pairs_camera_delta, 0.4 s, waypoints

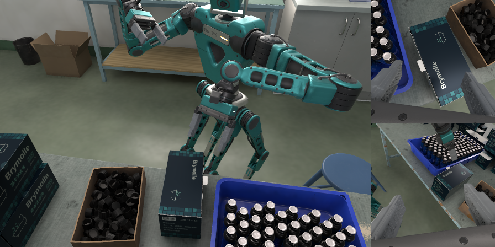R -116 -307 963, 54 81 -23, -62 20 -76, 94. L 62 48 779, -33 93 19, -81 -38 46, 94. Camera 814, -1 -76 -65

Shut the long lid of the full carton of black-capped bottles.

done
